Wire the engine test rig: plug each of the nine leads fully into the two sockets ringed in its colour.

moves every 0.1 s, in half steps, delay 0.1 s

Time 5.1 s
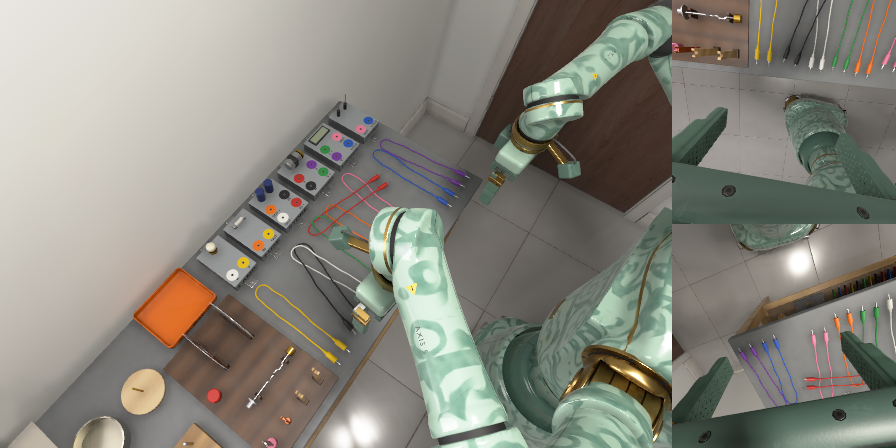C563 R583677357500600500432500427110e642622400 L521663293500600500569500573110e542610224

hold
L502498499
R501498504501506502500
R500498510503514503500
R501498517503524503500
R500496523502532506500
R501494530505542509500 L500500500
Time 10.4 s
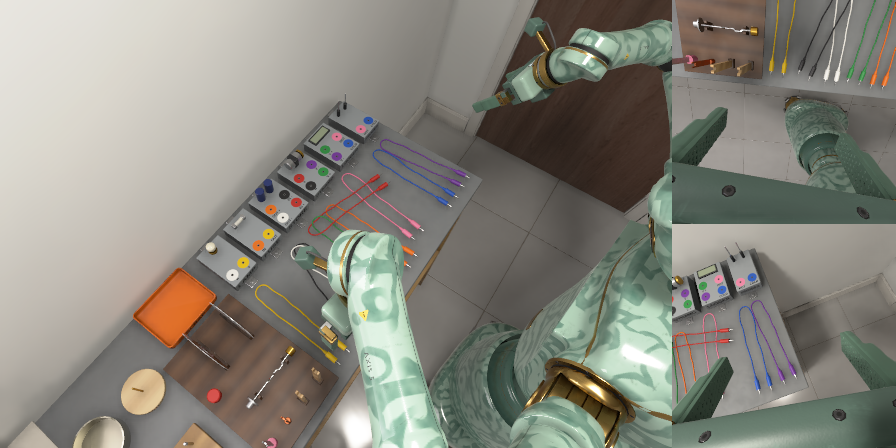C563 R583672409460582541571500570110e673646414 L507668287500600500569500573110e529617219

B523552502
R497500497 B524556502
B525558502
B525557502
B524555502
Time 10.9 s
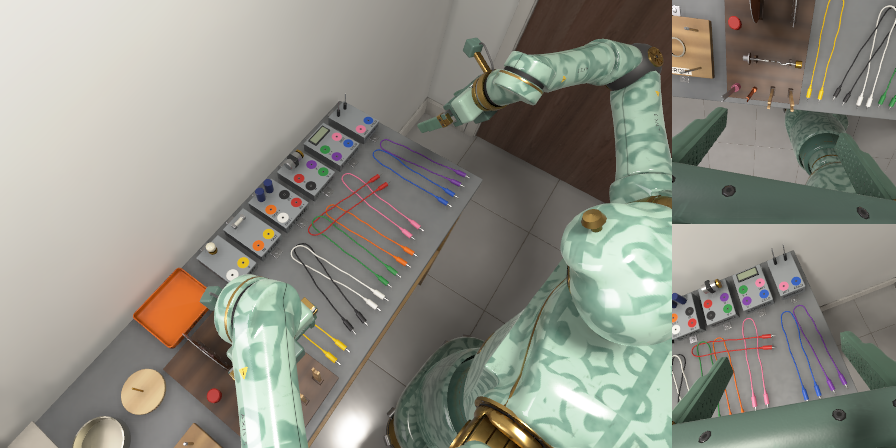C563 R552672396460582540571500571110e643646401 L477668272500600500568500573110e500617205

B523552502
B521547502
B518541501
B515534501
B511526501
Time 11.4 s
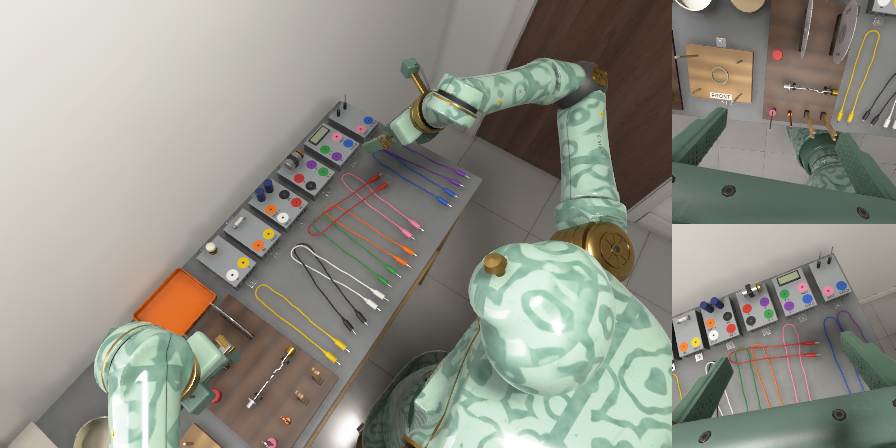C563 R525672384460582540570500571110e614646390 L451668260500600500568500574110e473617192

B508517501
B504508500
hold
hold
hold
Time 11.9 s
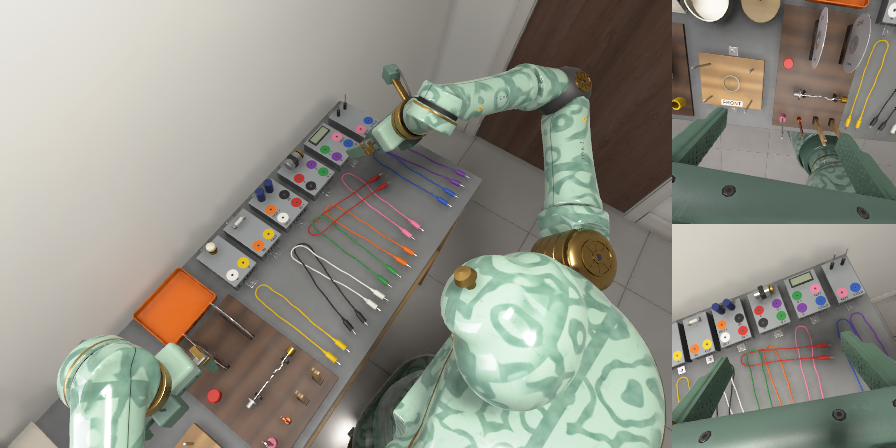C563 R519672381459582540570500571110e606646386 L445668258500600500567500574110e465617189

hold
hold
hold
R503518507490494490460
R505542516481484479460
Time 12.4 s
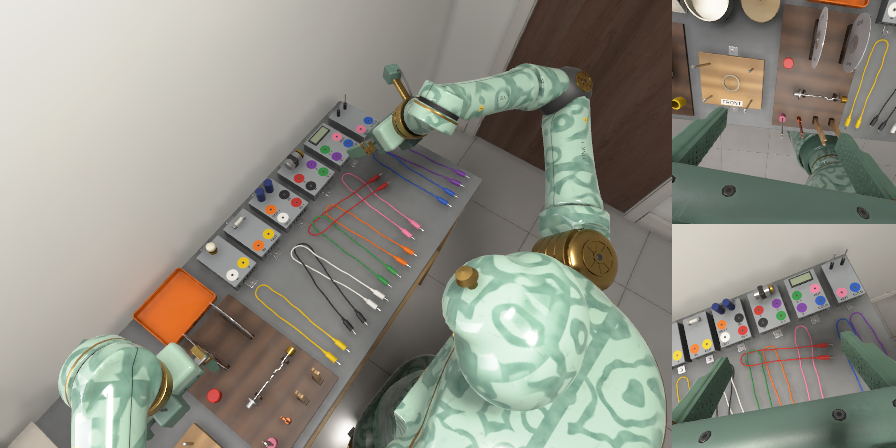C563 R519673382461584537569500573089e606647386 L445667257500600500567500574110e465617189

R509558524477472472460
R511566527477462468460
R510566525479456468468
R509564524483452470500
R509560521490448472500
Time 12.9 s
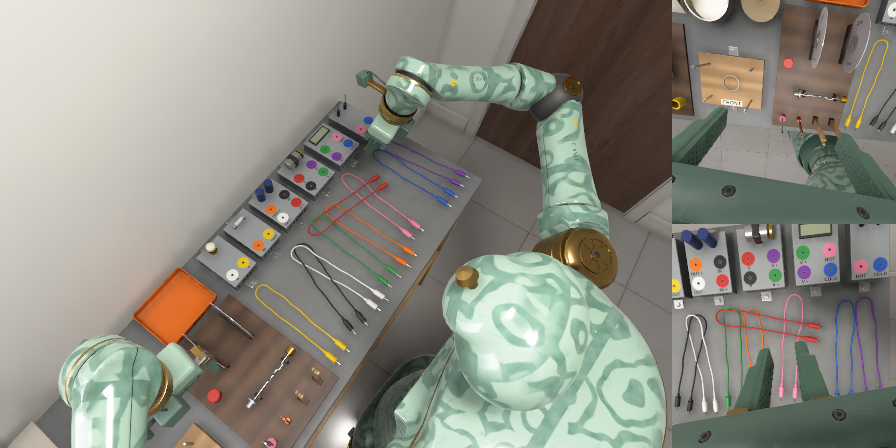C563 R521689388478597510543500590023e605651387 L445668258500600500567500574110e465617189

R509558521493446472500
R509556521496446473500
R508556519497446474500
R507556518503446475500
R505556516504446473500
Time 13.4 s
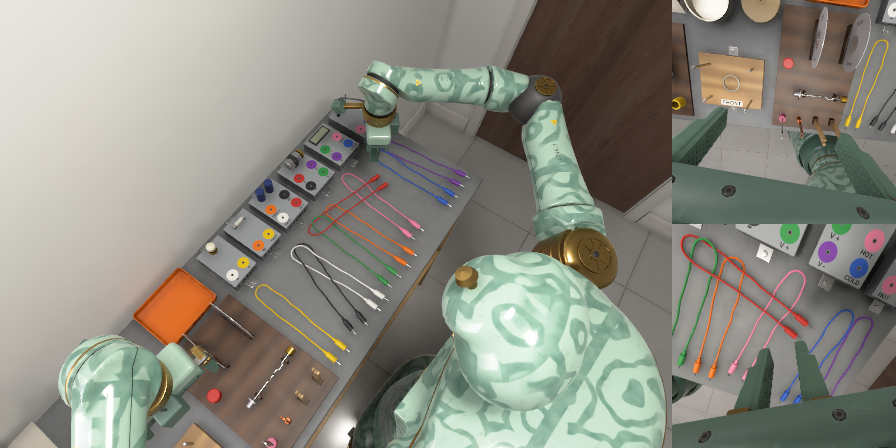C563 R523705394502600500493501600023e596652387 L445668258500600500567500574110e465617189

R505558516507446471500
R507560515512448470500
R506562513518454468500
R506562511521460465500
R505554509521470468500
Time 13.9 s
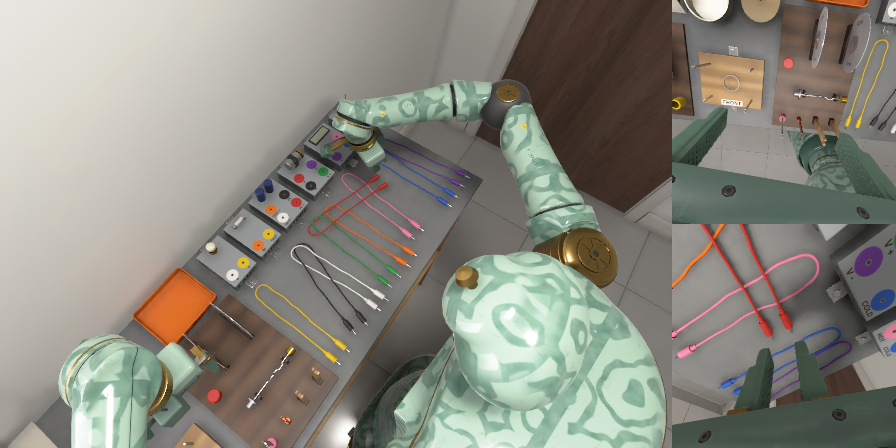C563 R524723398528594517448500585023e582653386 L445668258500600500567500574110e465617189

R505542506518482475500
R503522503511492488500
hold
R500498497500500500500
hold
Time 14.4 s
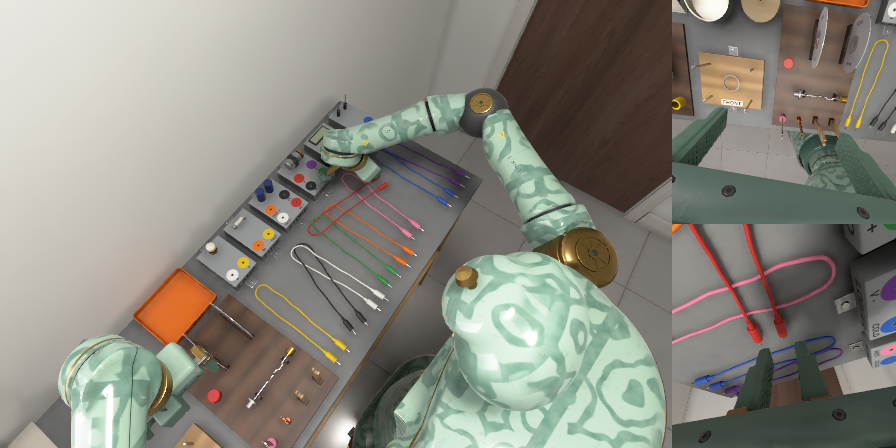C563 R525730399539587531438500579023e571656383 L445668258500600500567500574110e465617189

R502502499502500499500
R505514503508500488500
R511528507518500478500
R508536507521502472500
R504536502521502475500
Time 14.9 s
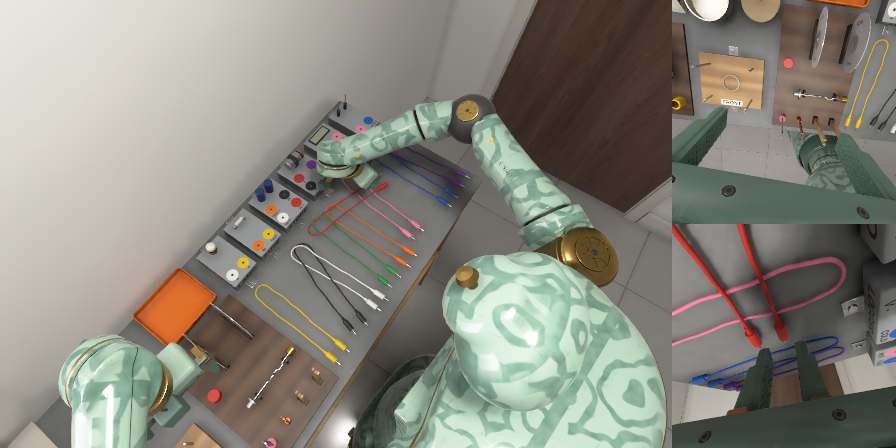C563 R527736400551576539439500579023e562659379 L445668258500600500567500574110e465617189

R502530499513500484500
R502522499
R503512500
hold
hold
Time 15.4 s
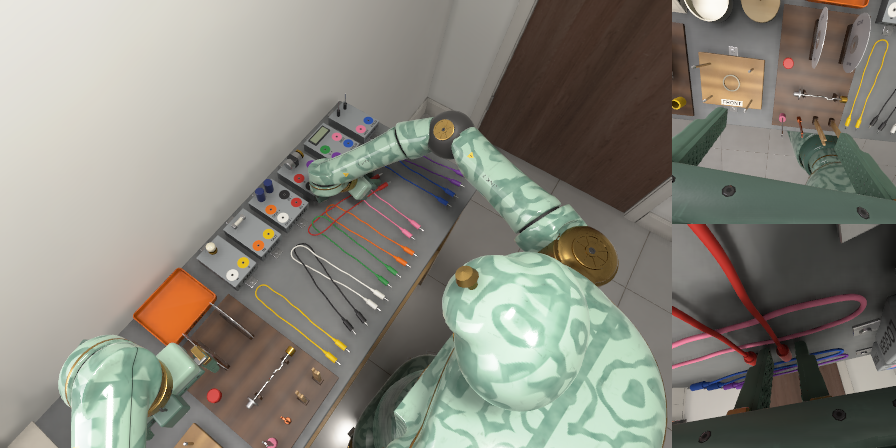C563 R527741400556570544439500579023e557663376 L445667257500600500567500574110e465617189

R500502500500500500477
hold
hold
hold
hold
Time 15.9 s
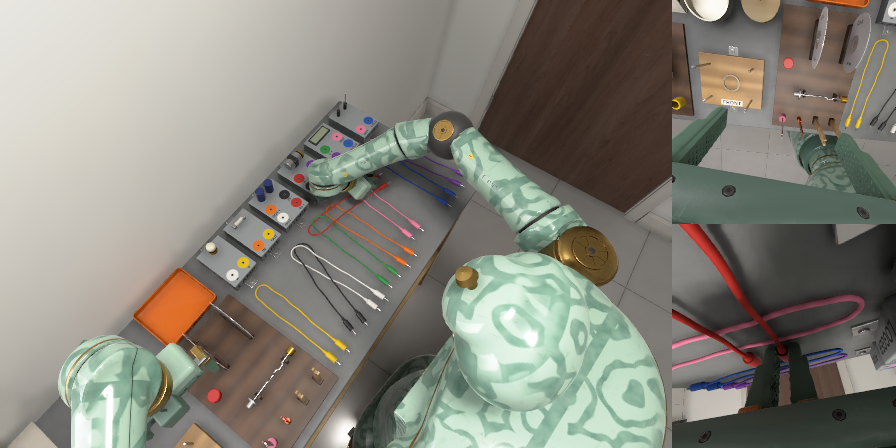C563 R526741401556570544439500579011e557663376 L445668257500600500567500574110e465617189

hold
R499468498488506514500
R495434497479514528500
R482408494474528538500
R468402489474542544500
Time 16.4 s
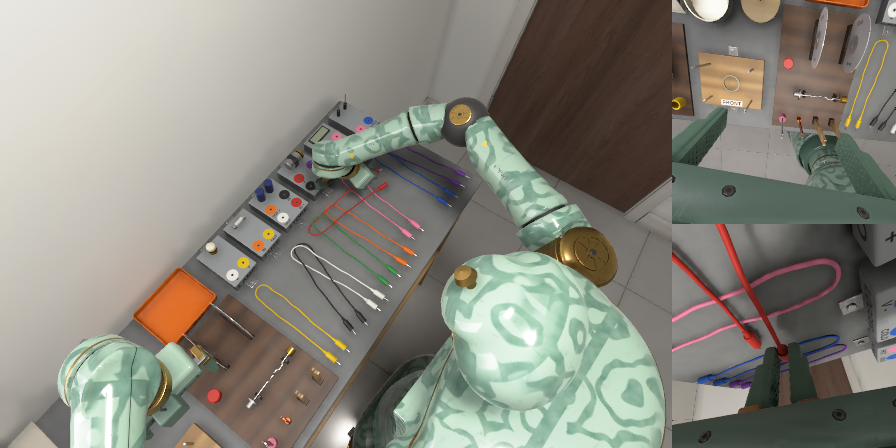C563 R525732400549581532445500583011e563658379 L445668258500600500567500574110e465617189

R457410485478550546500
R452426482485554543500
R448438480491558540500
R447452479496560537500
R446462477500562536500
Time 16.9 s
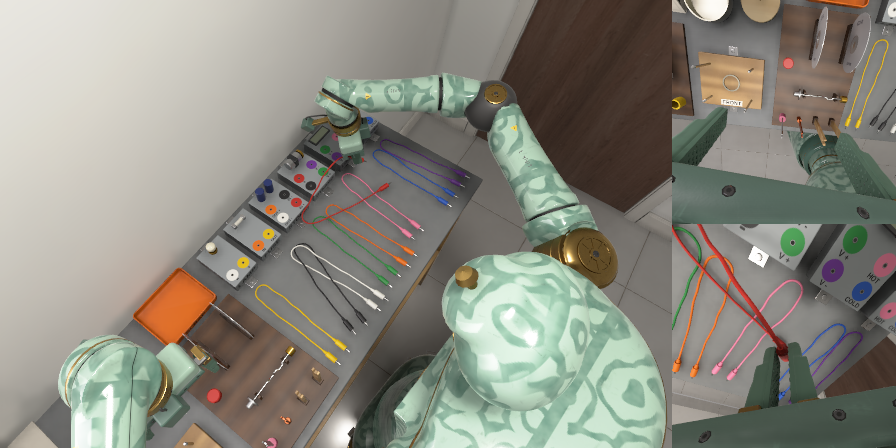C563 R511709395516599501498499600011e574651383 L445668258500600500567500574110e465617189

R444472475505562535500e512524508
R443482474509562534500
R444488475514564533500
R446496474517562530500
R449504475519560531500
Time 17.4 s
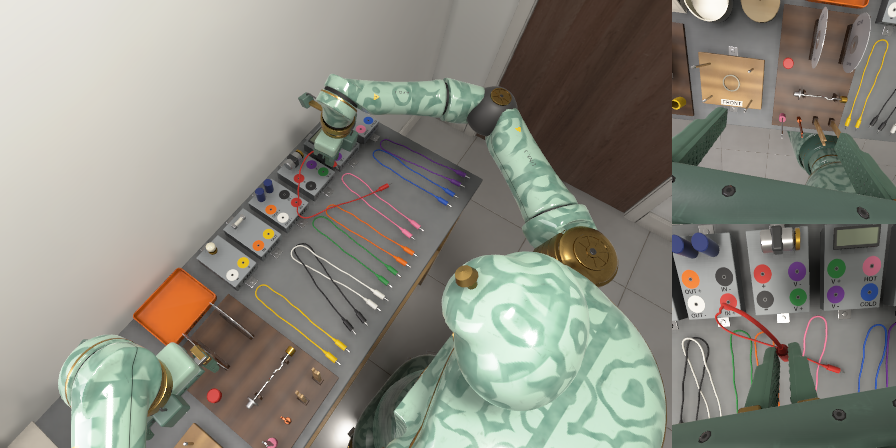C563 R497705389489599508550499587011e576656384 L445668258500600500567500574110e465617189

R450514476528558531500
R452522479532556531500
R457534485539552530500e458506483
R462542492544546529500e446488474
R475540497541532526500e450480473
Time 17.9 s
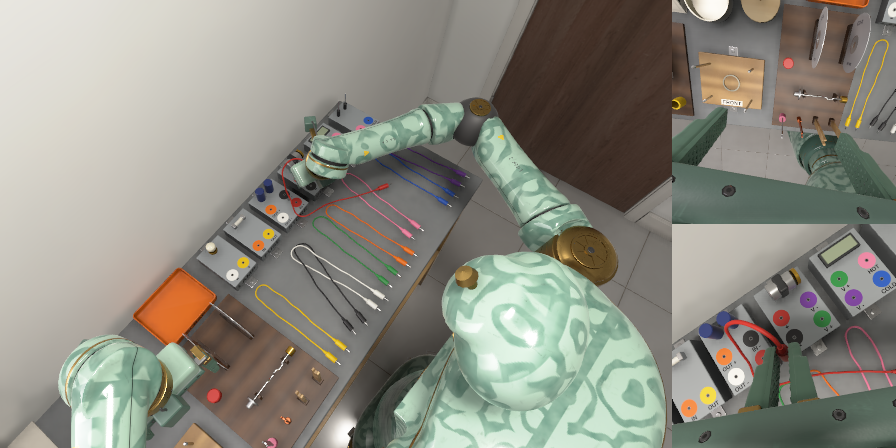C563 R483713384475583550589499546011e565660380 L445668258500600500567500574110e465617189

R487534503535518518500e461486477
R495520504520508509500e475490484
Re491496495
hold
hold
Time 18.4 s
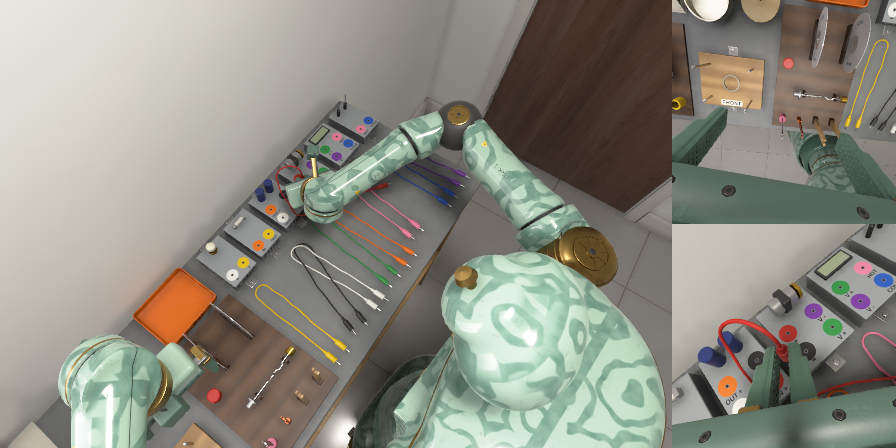C563 R481718384473571566592500538011e559658377 L445668258500600500567500574110e465617189

hold
hold
R492500525e497490497
R483500549e496482495
R483506552498500501500e497490497
R487518544e495500497
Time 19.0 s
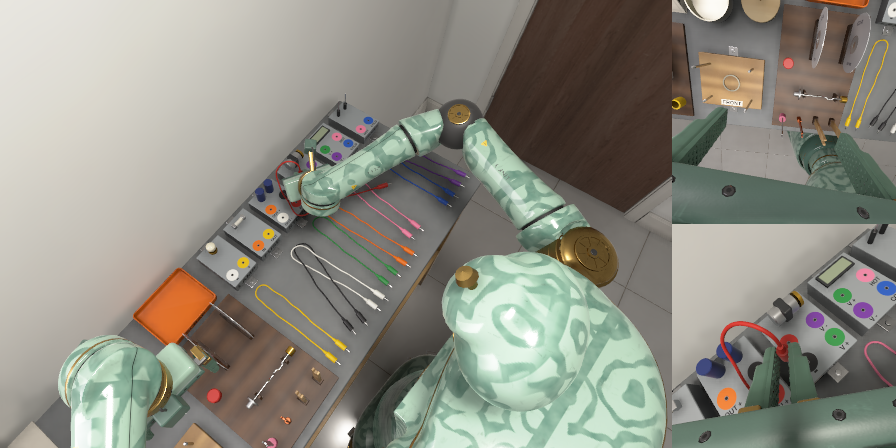C563 R479718389473571565592499538011e559656376 L445668258500600500567500574110e465616189

R493526526e492504496
R498532510500500500500e492512496
R500528503
R500522500
R502518499
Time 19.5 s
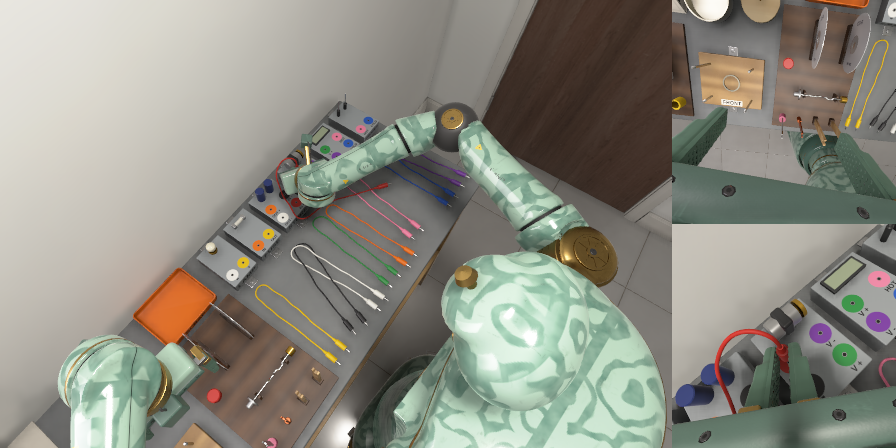C563 R477725396473571565592500538011e557658376 L445668258500600500567500574110e465616189

R502514499
R502514499
R502516499
hold
R500506500
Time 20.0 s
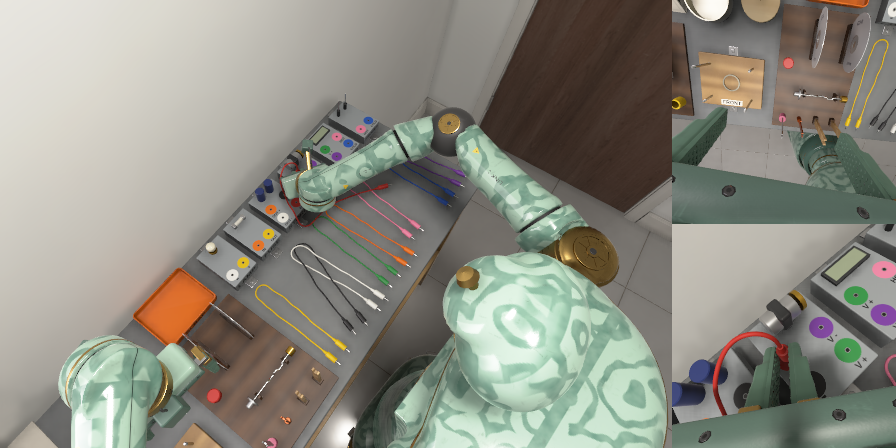C563 R477729396473571565593500538011e557661375 L445668257500600500567500574110e465616189

hold
hold
R501510502
R501516502
R501526502
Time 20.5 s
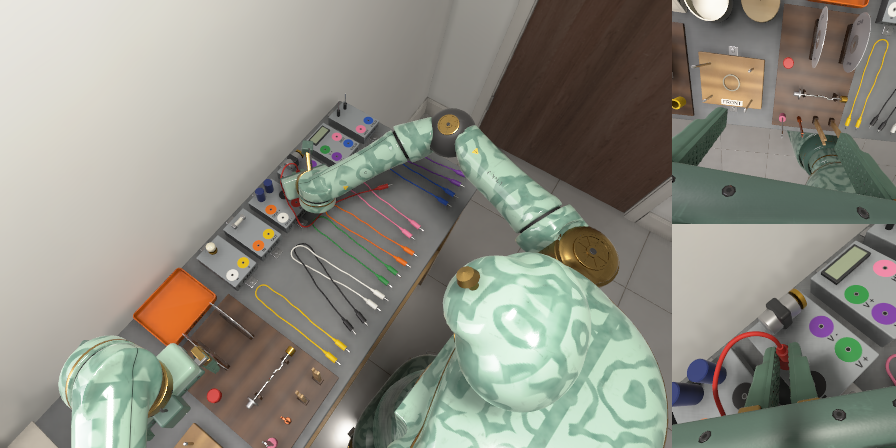C563 R477729396473571566592500538011e557661375 L445667257500600500567500574110e465617189

R501534502
R503530500
R502524499
R502512499
R502500499
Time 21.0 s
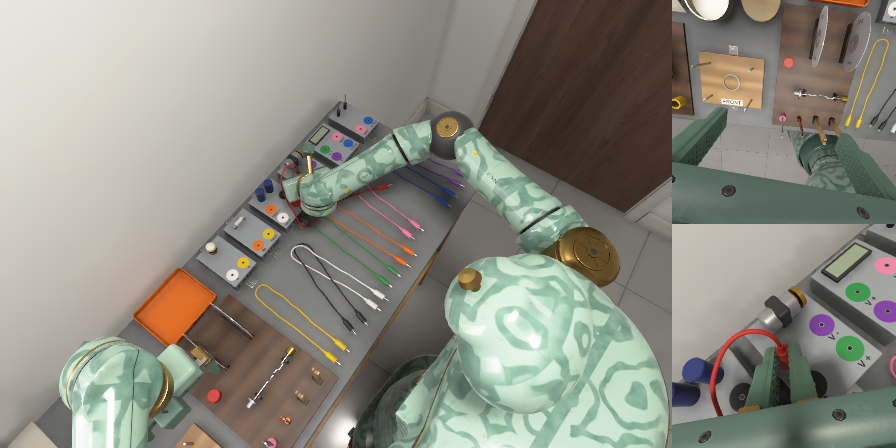C563 R477731396472569567593500538011e556662375 L445668257500600500567500574110e465616189

R502498499
hold
hold
hold
R502498499500500500510
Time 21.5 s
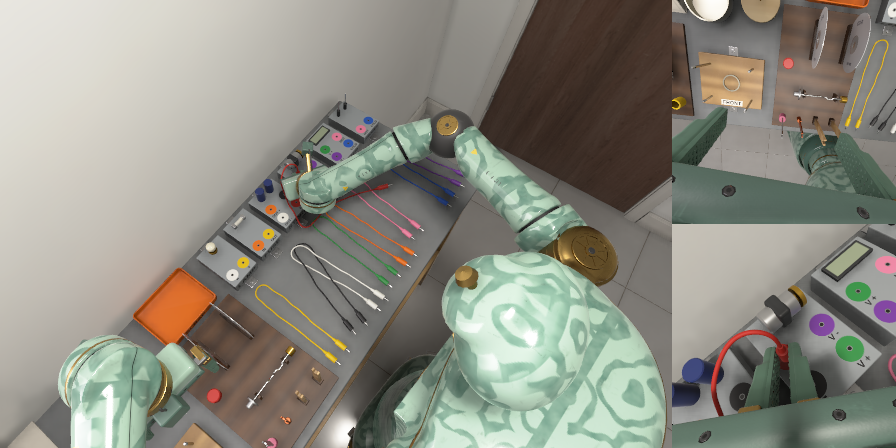C563 R477731396473571565592500538011e557662375 L445668258500600500567500574110e465617189

R502498499500500500509
hold
hold
R502496499
R506482488
R511466473497500500504
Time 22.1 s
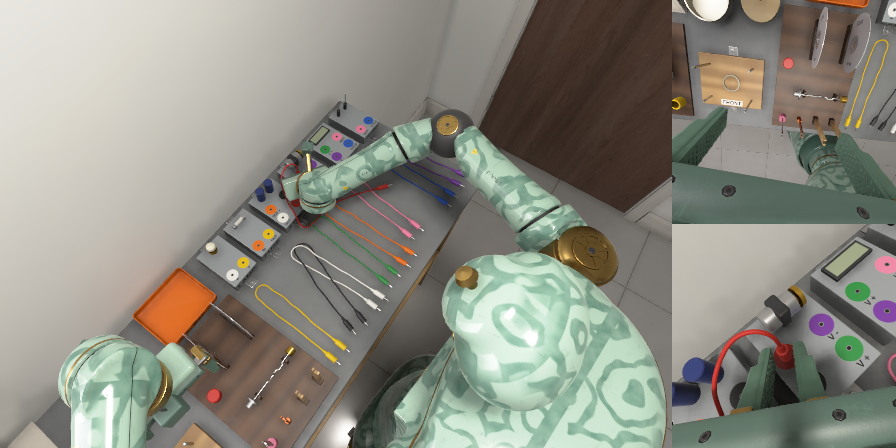C563 R477730396473571565592500538020e557662375 L445668258500600500567500574110e465616189

R517454458485496494500
R525452444472494487500
R533456422462492482500
R539464399458490480500
R547474380457490478500
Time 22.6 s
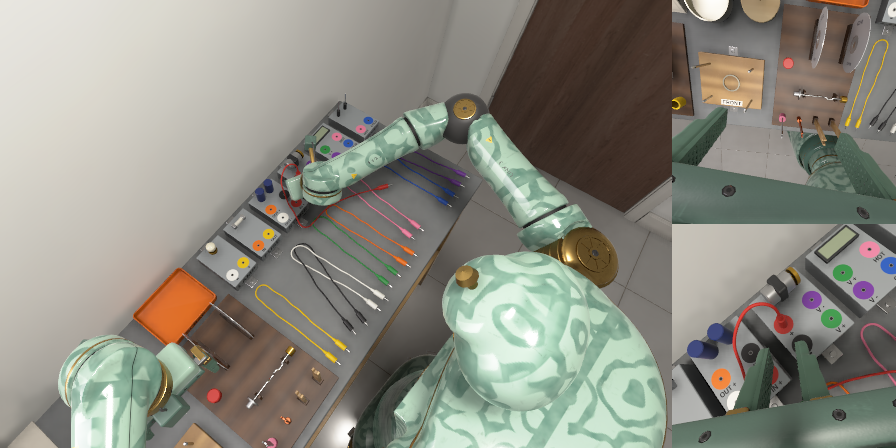C563 R484718380478586546590500543024e563651378 L445668258500600500567500574110e465617189

R553486368457490478500
R556498365458490477500
R556510365458492477500
R556518365460492476500e482524494
R556524365459490474500e479534493
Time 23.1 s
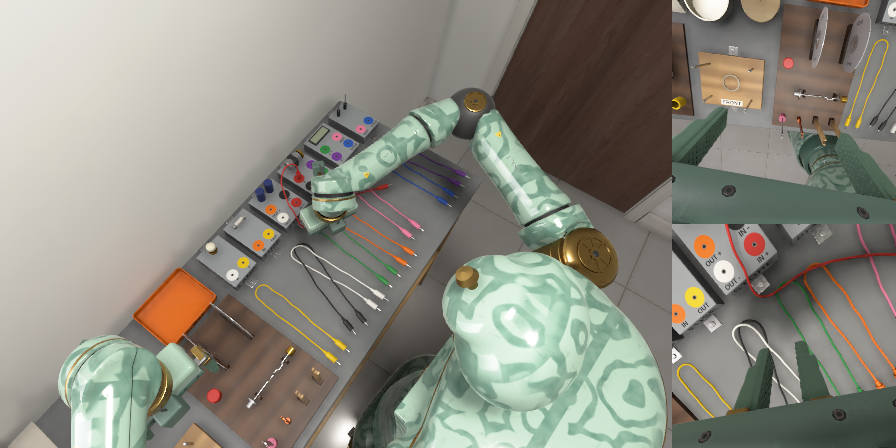C563 R497717348492599513587500550024e563651378 L445668258500600500567500574110e465617189

R552530371459490474500
R550536380459490474500
R544540398459490471500
R537540419461490470500
R526534446467492478500
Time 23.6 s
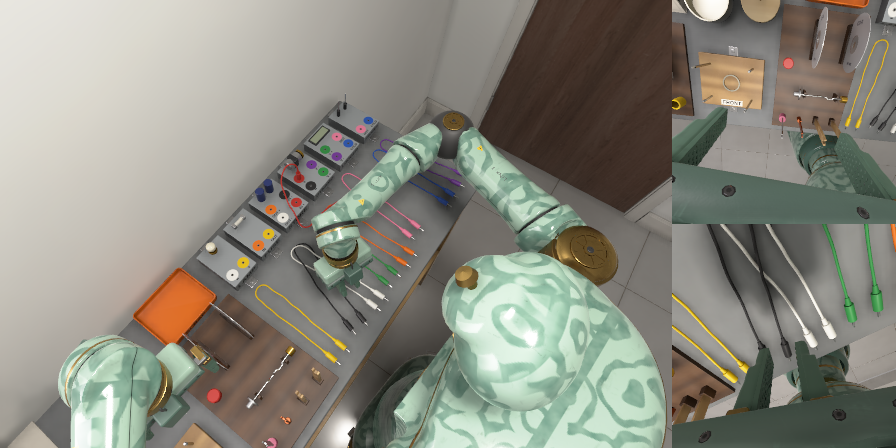C563 R510725315517596477581499558024e556665375 L445668258500600500567500574110e465617189

R516524469476494483500
R508512488487498490500
R502504496495500497500
R502500499
hold
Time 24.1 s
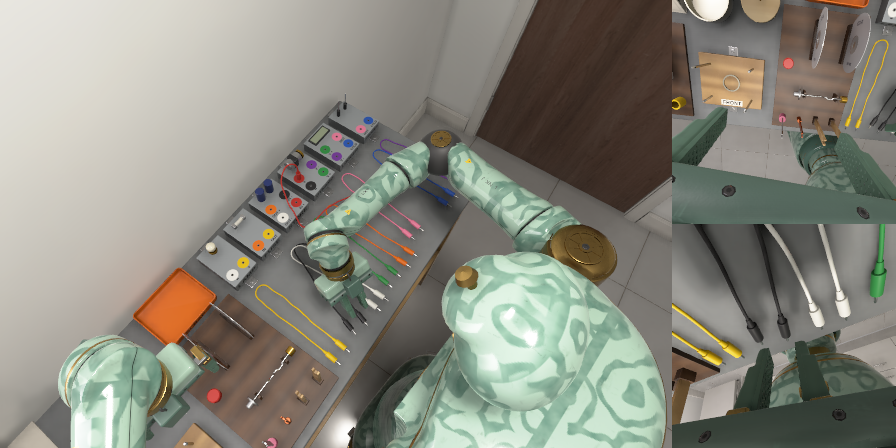C563 R514731307531586461579500562024e554674373 L445668258500600500567500574110e465617189

R502502499499500498500
R509514495488502492500
R515528490479504483500
R512536493474504480500
R509538495475504482500
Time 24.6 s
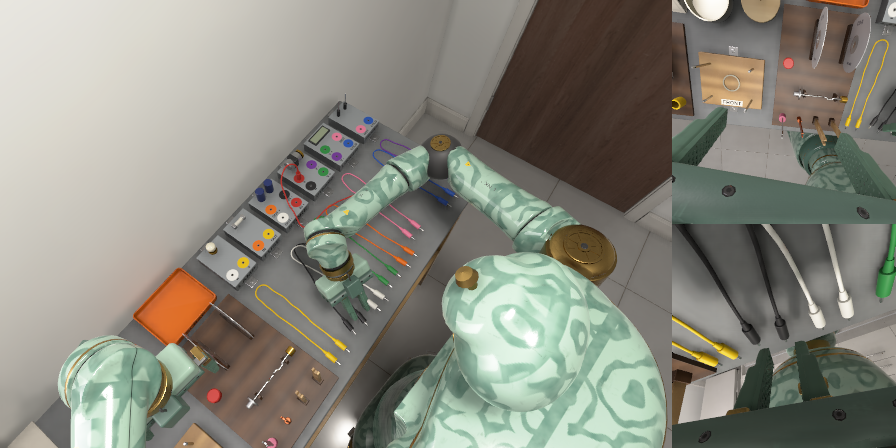C563 R516734306536581453580500561024e555678373 L445668257500600500567500574110e465617189

R505530496486502488500
R502520499
R500510500
hold
hold
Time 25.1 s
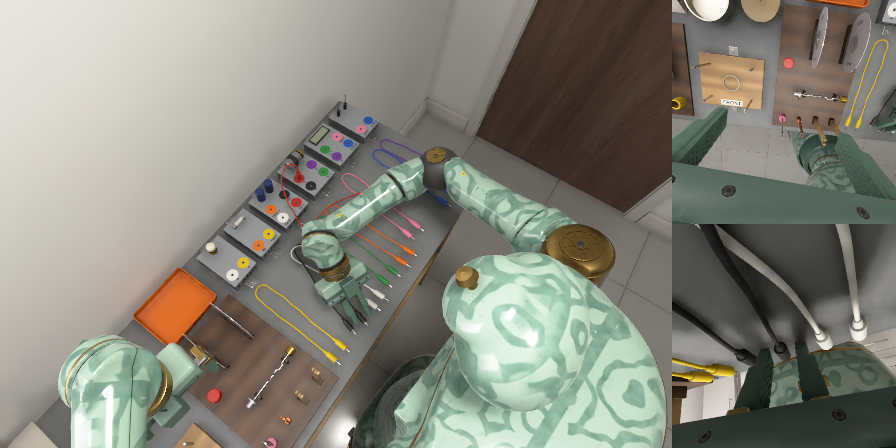C563 R516741306542571443580500559024e556685371 L445667257500600500567500574110e465616189

R503506500500500500476
hold
R502506499
hold
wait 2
R498488501512494508500
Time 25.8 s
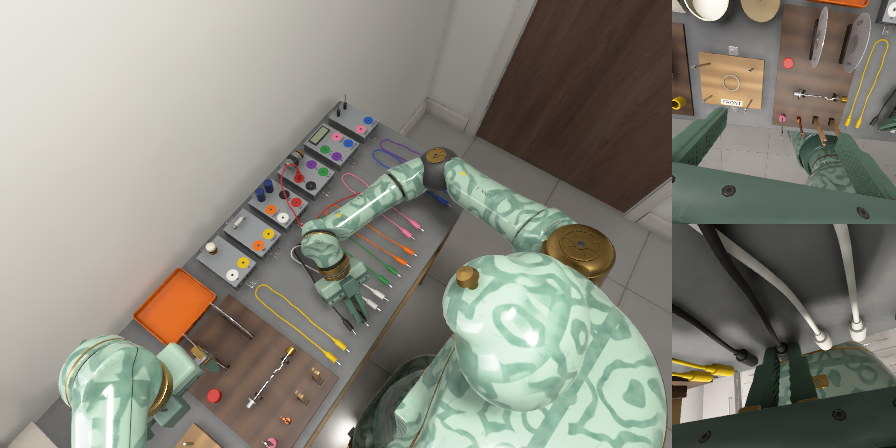C563 R516740306542570443580500559011e556685371 L445668258500600500567500574110e465617189

R495470507521486517500
R488448523527480524500
R480438539531476529500
R474438560531474532500
R469442573529474533500
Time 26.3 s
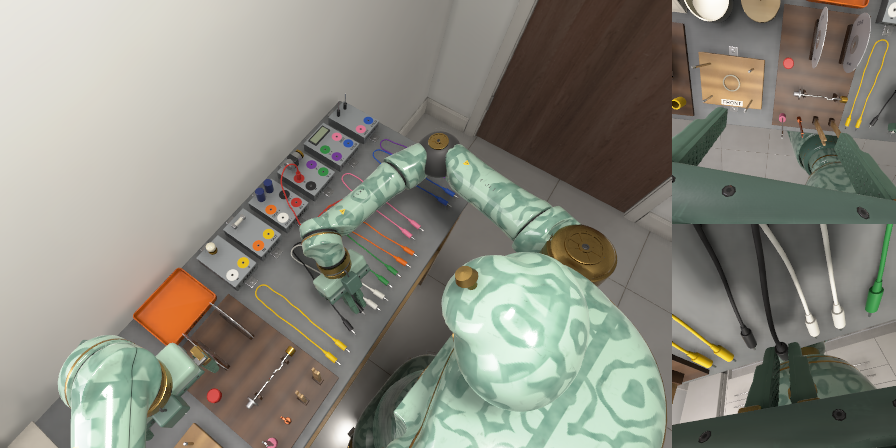C563 R514731311535586464571500570011e553672373 L445668257500600500567500574110e465617189

R465444587528474534500
R462448600528474534500
R457454609526474536500
R454460612524474540500
R453468614521474539500
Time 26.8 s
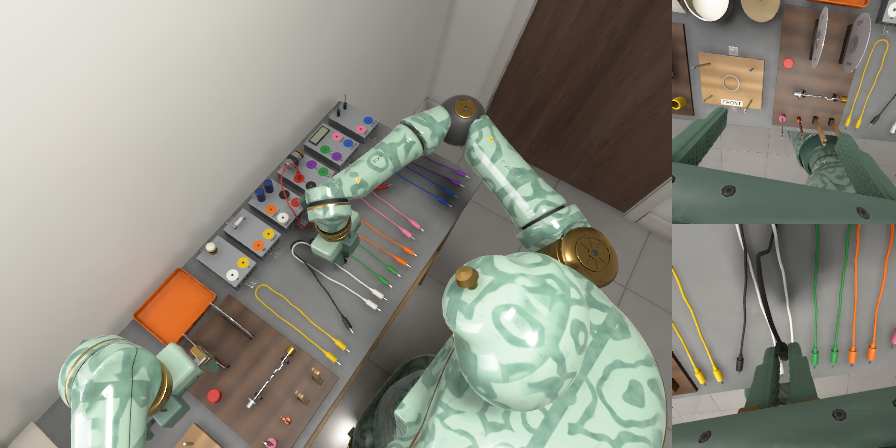C563 R504717336509599494552500586011e560652377 L445668257500600500567500574110e465617189

R453474614520474541500
R455482610517474543500
R456490605515474544500
R458500595512474544500
R458508585511474545500
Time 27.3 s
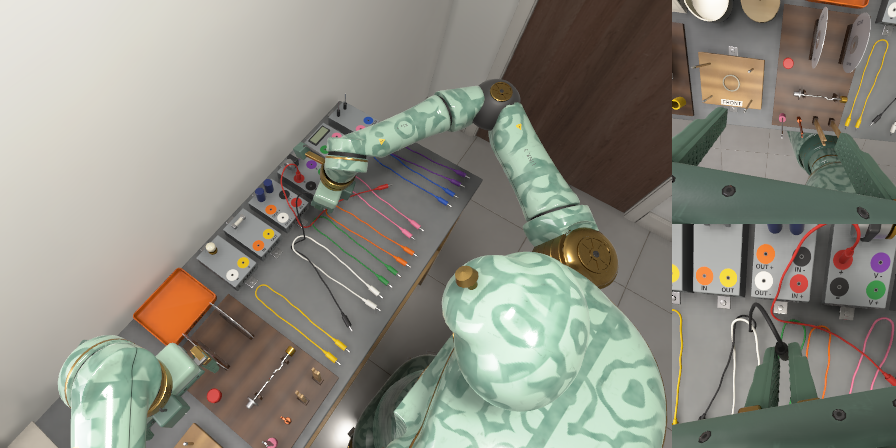C563 R491710366470595509528500596011e577651384 L445668258500600500567500574110e465617189

R463520568508474545500
R467528552505474545500
R477530532503478539500
R486526514503484529500
R493516503500492516500
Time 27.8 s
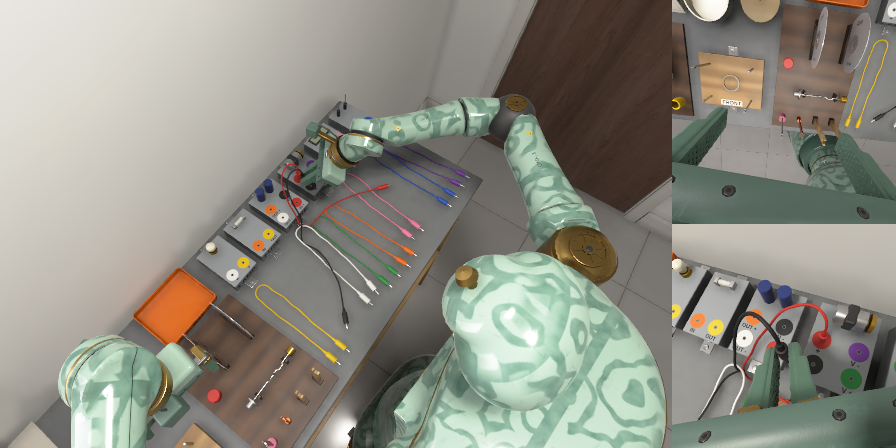C563 R481715383434575503505500600011e590666388 L445668258500600500567500574110e465617189

R497506500499498506500
hold
hold
hold
hold
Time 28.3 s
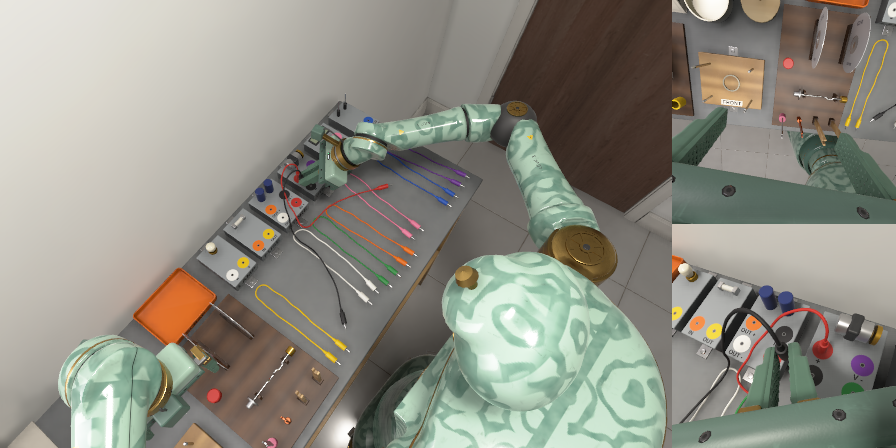C563 R480717384429570501501499600011e592670388 L445668258500600500567500574110e465617189

hold
R500500497
hold
hold
hold
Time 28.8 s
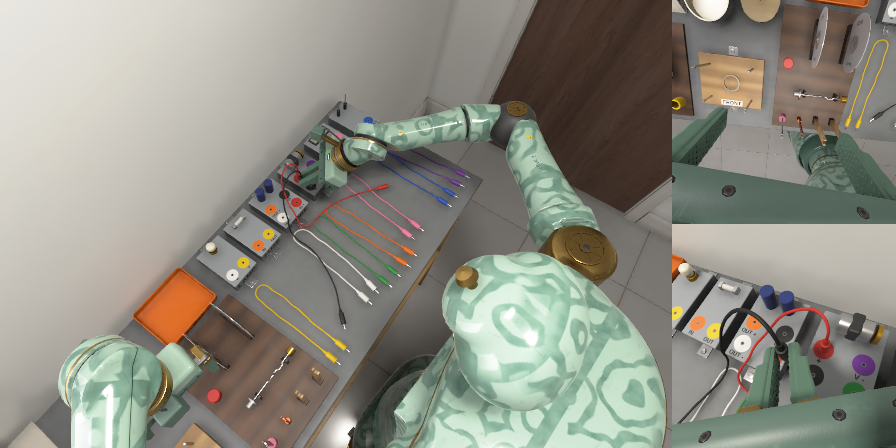C563 R480717384429570501501500600011e592670388 L445668258500600500567500574110e465617189

hold
hold
R477498500
R454500501499500498500
R449508500
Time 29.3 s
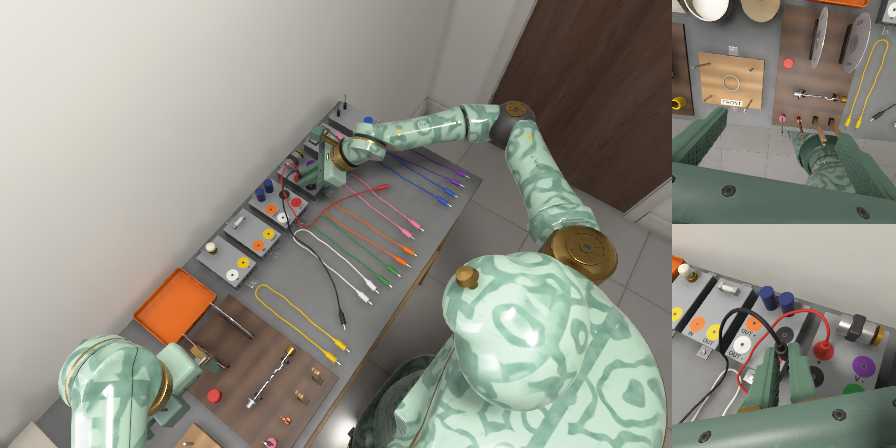C563 R478717384429570501501500600011e590670388 L445667258500600500567500574110e465617189

R459516500
R477526500
R493532501
R498534501
R499526498
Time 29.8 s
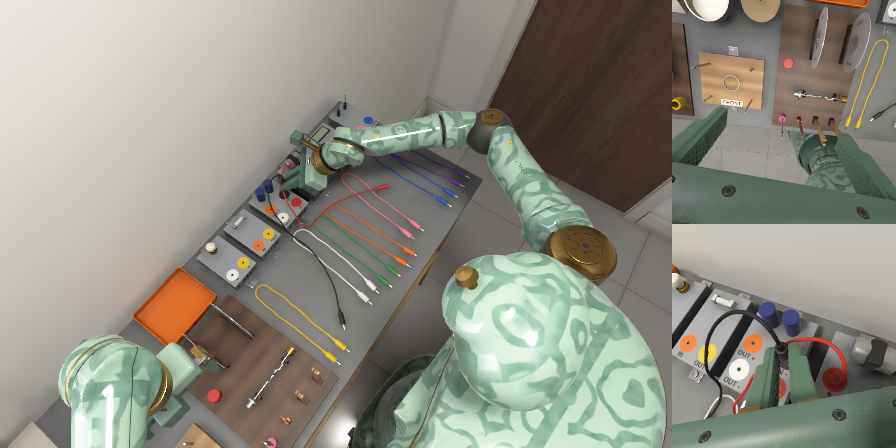C563 R469723384430571501501500600011e580673385 L445668258500600500567500574110e465617189

R495514494
R490504490
R486500488
R487498490
R492498493
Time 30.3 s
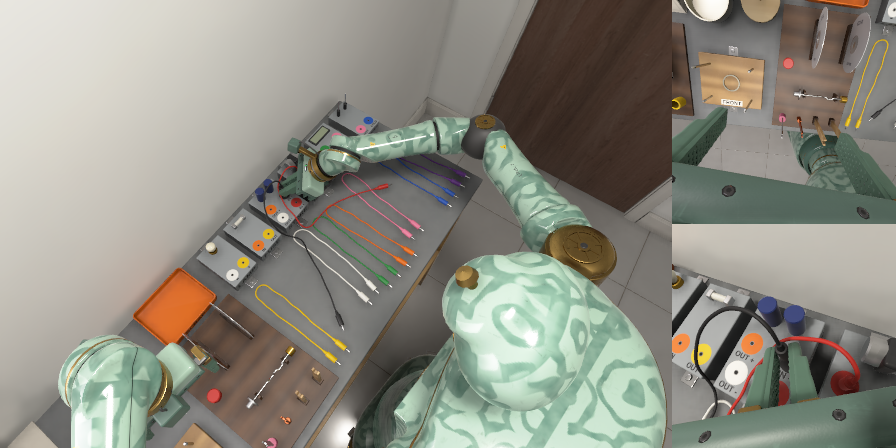C563 R467727382430571501501500600011e578676384 L445668258500600500567500574110e465617189

R500498497
R509496505
R517496512
R515500509
R505508503e504498502
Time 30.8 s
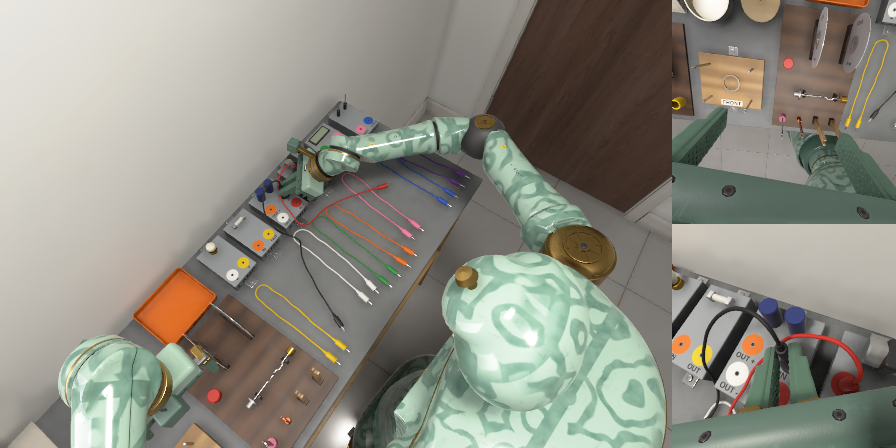C563 R468727383429571501501500600011e578676385 L445668258500600500567500574110e465617189

R501514502e497500500
R500512500
R502508499
hold
hold
